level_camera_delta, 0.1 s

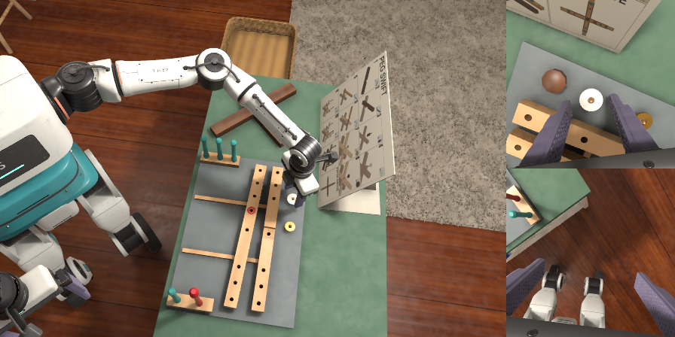R -371 844 124, 0 100 0, -78 0 -63, 128. L 148 1119 512, 0 100 0, 40 0 -92, 54. Base. Camera 1172, 2 88 47, 100 -2 0

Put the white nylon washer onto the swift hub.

R500500500 L501516500500500500500
